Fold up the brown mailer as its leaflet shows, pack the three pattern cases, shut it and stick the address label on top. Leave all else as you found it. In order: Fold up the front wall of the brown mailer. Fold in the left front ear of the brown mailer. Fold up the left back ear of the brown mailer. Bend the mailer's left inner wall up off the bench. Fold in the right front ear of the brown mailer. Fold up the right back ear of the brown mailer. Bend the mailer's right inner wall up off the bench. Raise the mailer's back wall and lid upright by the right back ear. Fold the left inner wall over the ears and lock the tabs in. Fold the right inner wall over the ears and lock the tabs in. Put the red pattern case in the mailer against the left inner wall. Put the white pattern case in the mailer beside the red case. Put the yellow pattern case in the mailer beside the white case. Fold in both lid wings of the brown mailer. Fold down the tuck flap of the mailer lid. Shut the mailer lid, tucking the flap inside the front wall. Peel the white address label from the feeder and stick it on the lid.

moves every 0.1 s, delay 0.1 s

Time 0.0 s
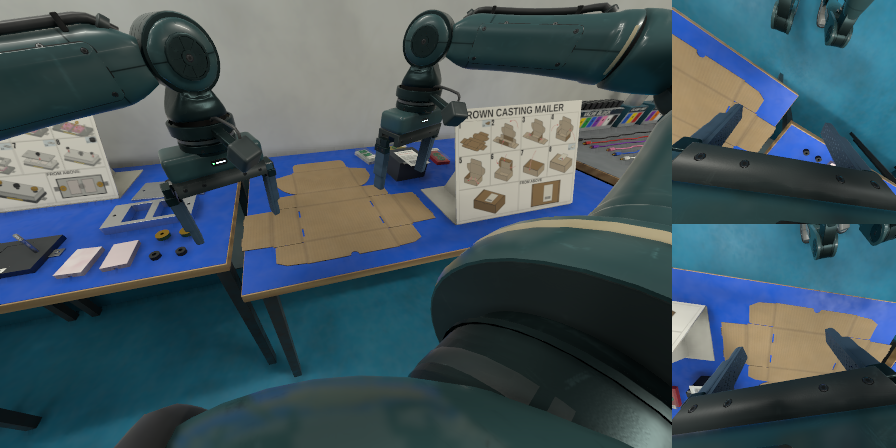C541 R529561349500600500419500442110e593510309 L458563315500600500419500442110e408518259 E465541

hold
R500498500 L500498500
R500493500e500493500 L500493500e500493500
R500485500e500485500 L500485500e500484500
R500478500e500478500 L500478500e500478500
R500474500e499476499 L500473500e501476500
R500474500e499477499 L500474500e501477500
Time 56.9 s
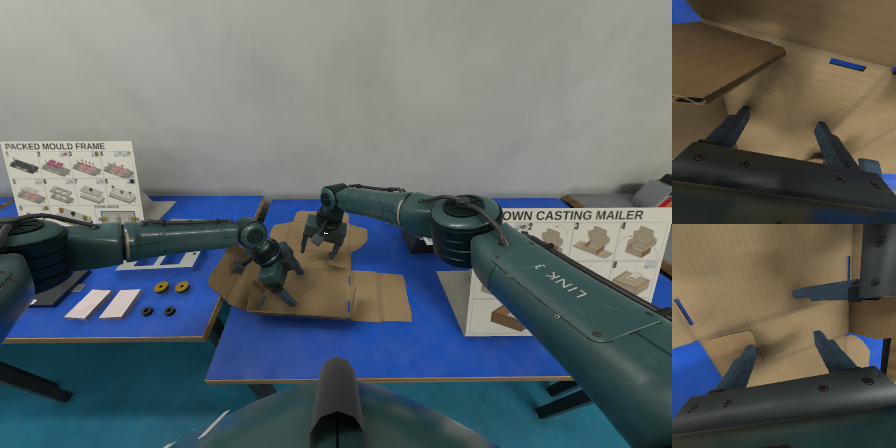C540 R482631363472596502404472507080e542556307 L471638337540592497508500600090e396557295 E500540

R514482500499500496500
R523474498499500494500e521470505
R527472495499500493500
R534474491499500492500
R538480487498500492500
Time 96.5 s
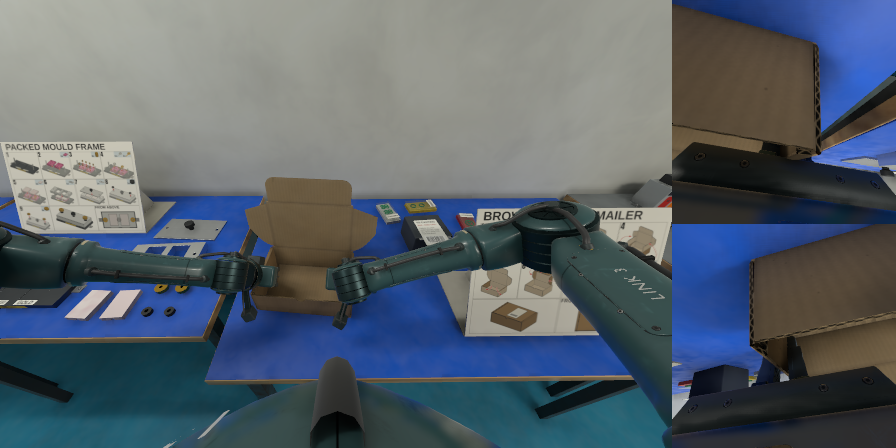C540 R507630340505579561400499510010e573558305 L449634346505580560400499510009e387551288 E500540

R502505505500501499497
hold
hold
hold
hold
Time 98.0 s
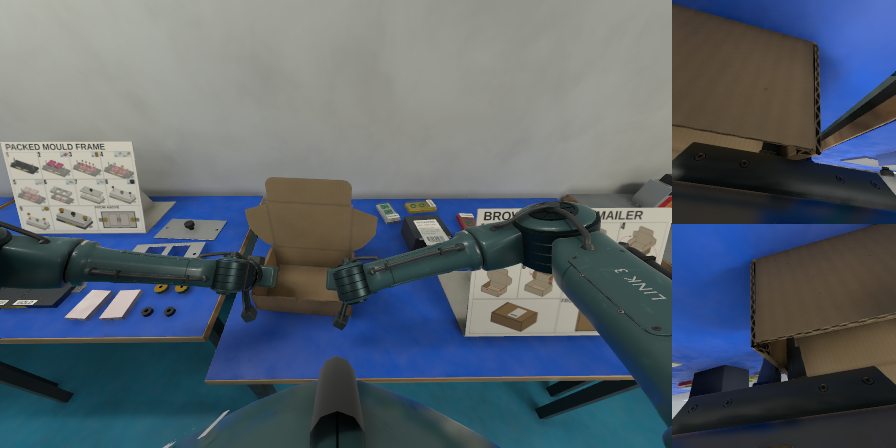C540 R507630340505579561401499510009e573558305 L449634346505580560400499510009e387551288 E500540

R500499502
R499498501500499499500
hold
hold
hold
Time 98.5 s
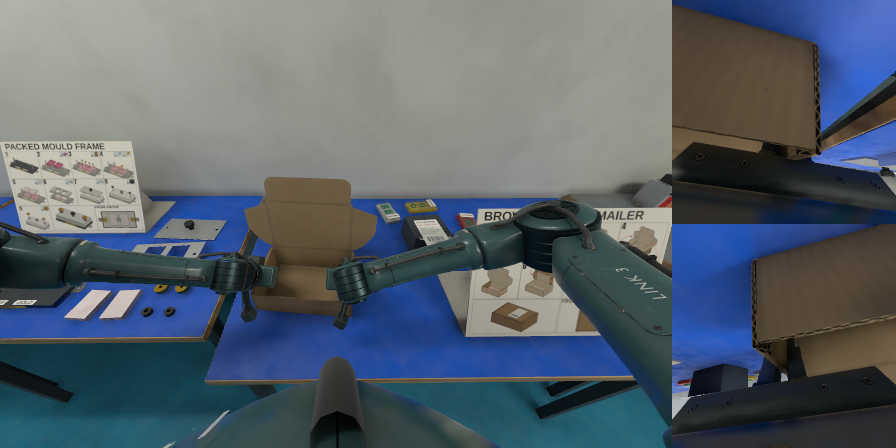C540 R507629339506579561400500509009e573557305 L449634346506580560400500510009e387551288 E500540

R500507502
R500513502
R499516502500499500500
R500519501
R500520500
R500521500
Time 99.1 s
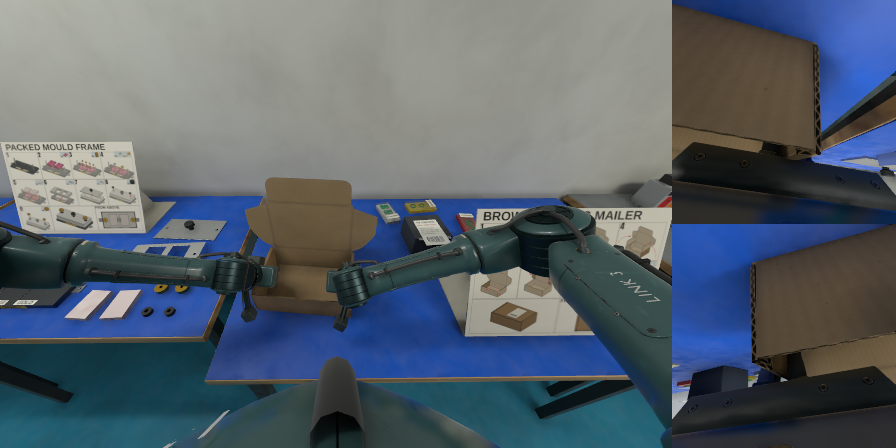C540 R507632340505578562400499509009e573560305 L449635346505580560400499510009e387551288 E500540

R500522499
R500524499
R500523499e496508499
hold
R500521500 L498511500
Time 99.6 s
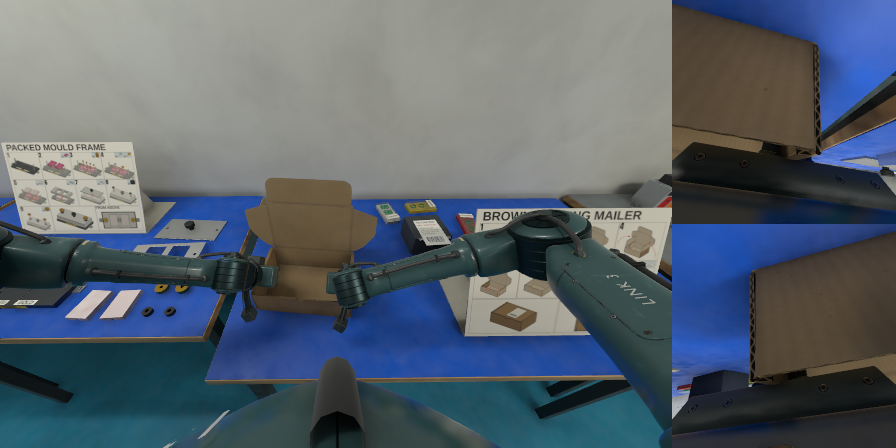C540 R507634340506579561400499510010e572561305 L449635346505580560400499510009e387552289 E500540

L498507500502500500500
R500516501 L498503500502499500500
R500510502 L498500500
R500506502
R500502502 L499500501503499500500
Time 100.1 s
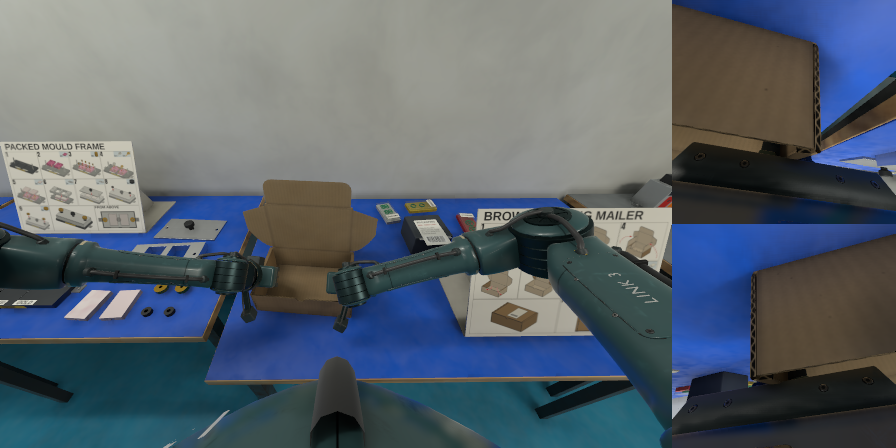C540 R507634339505580559400500509010e573560305 L449634345505580559400500509010e387551288 E500540

R500501502
hold
hold
L500501501501500500500
hold
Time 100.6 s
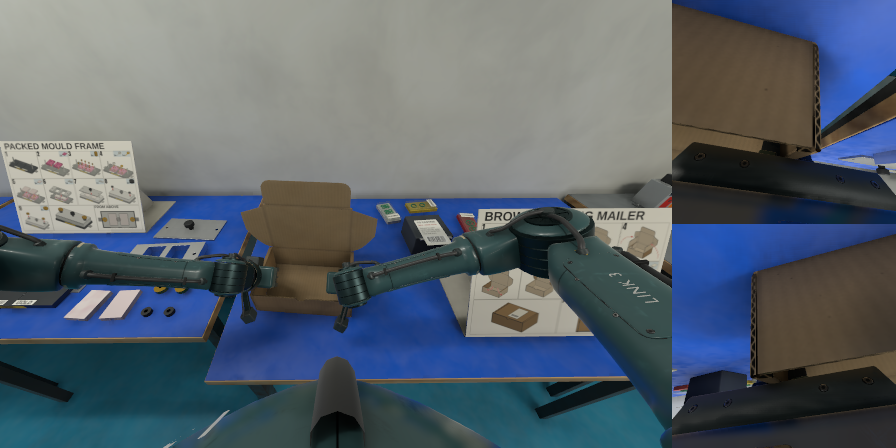C540 R507634339505580560400500508009e573560304 L449634345505579561400500508009e386552287 E500540

L500502501
R501502501501500499540 L500501501501500500540
R501501501501500499540 L500501501501500500540
R501499500501500500540 L500499500501500500540
R500493499501500500540 L500492500500500500540e500492501
R500484500500500500500e502488502 L500482499499500500540
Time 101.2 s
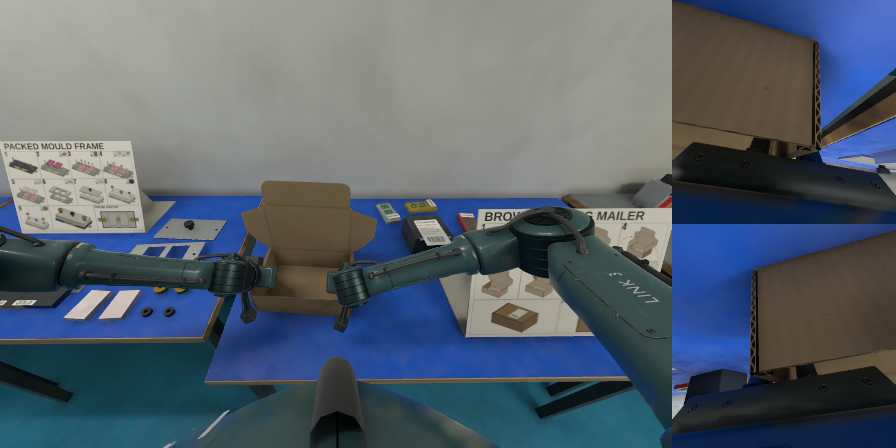C540 R507633339505580560400500509029e573560304 L449634345505579561400500508032e386552286 E500540

R499472499497500500500e505481502 L501470496497500500540
R501465498494499500500e508476501 L500461493494499500532
R509466491492495499500e520474497 L499454493492497500500
R521471485491490497500e530474492 L498450494491494500500
R533481478492484496500e543478484 L496447495491491500500
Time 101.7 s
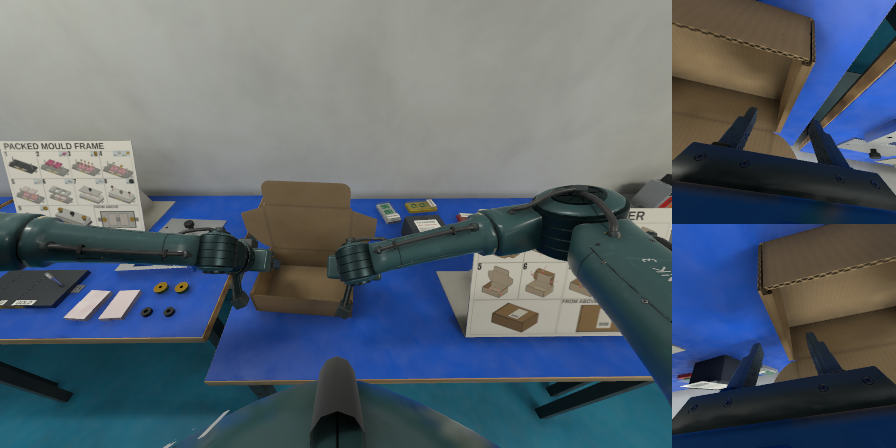C540 R508619337504584555400501505060e578550304 L449617342504583555400501506077e384540285 E500540

R542492473494481495500e550483476 L495445495491488499500e500483495
R547498471495479494500e553486469 L494443495492486498500e500473493
R547499471494479493500e551487464 L493444495492486498500e504469494
R548497471494479493500e550487458 L494443496492486499500
R549497472494479494500 L494445495491487499500
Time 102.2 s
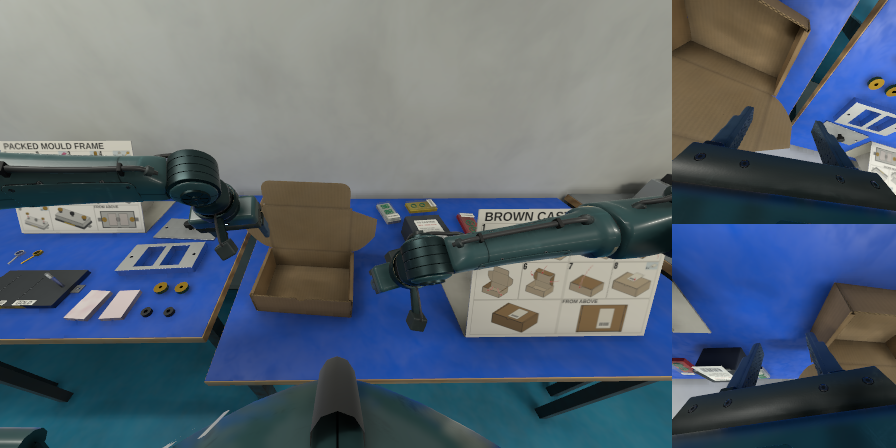C540 R529614324495589545405509471060e603541291 L446588340496591542401502485082e383525281 E500540

R549496474494479494500 L494445495491487499500
R550495476495480494500 L495449495492487499500
R550494477495480494500 L497459496494490499500
R551494478495480494500 L497472497496493499500
R551493479495481494500 L498486499
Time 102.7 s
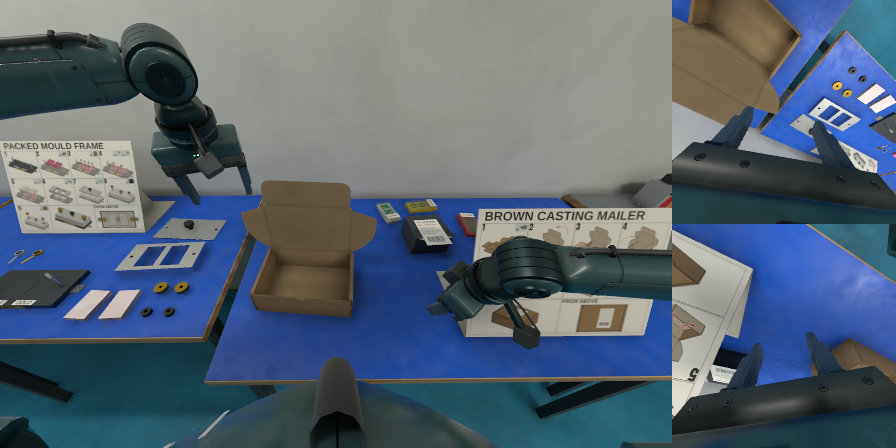C540 R555611311490594534423514438060e625538260 L443561337490596527407501464082e387514279 E500540

R551493480495481494500 L499496500499499500500e502495499
R550494481495481495500
R547494482495482495500
R538495485496486495500
R527496490498490496500
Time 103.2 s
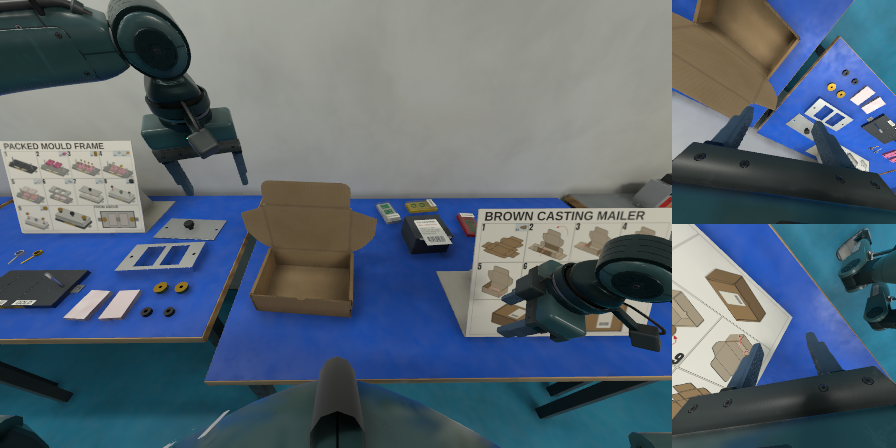C540 R581607300489597522449514415060e632547228 L443557337490596525408500461082e388512279 E500540

R514499495499494498500
R505500499499498499500
hold
hold
L500500500
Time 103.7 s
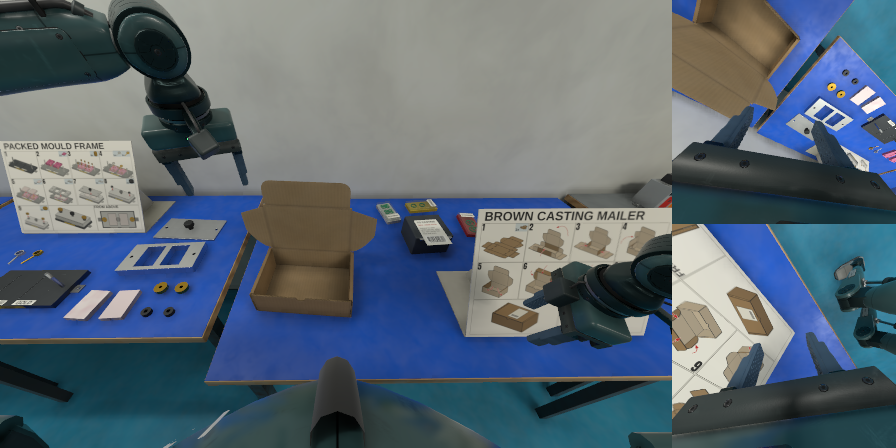C540 R588606297490598519458513410060e631549222 L443557337490596525408500461082e388512279 E500540

hold
R500500499 L500499500
R501500498
hold
hold
hold
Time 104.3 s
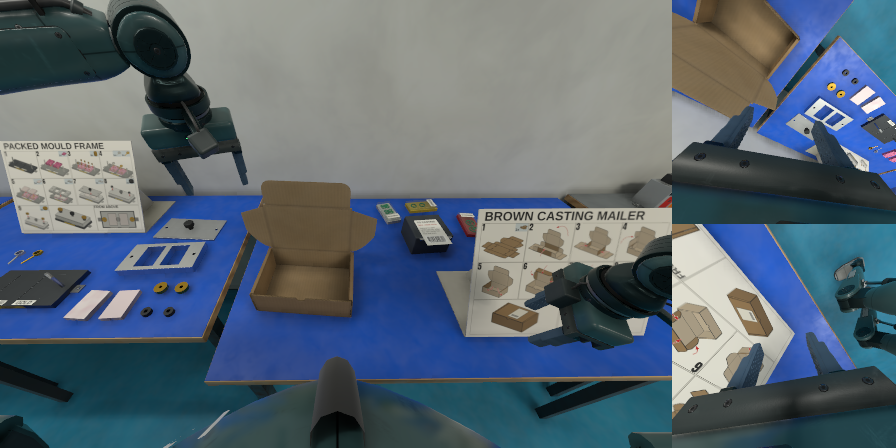C540 R588606297490598519458513410060e631549222 L443557337490596525408500461082e388512279 E500540

hold
B501497498
B503493495
L501500500 B504490492
B506487490
B507483488
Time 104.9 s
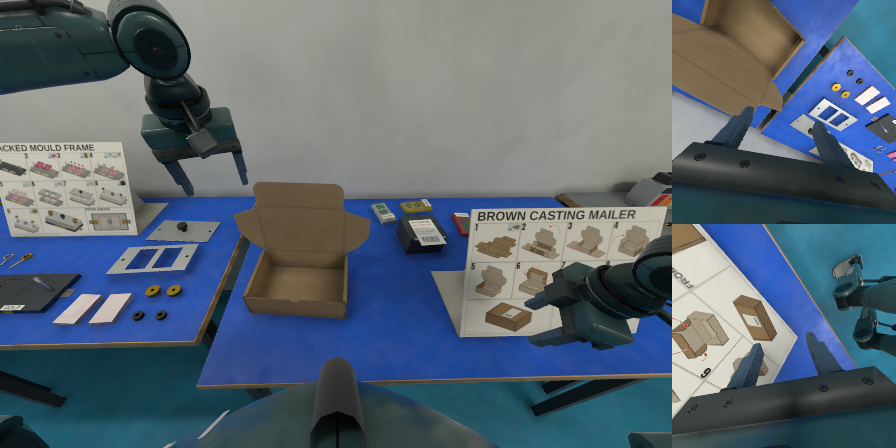C540 R588606297490598519458513410060e630549222 L443557337490596525408500461082e387512278 E500540

B508480486
B509477483
R500500500 B511474481
B512471479
B512469478
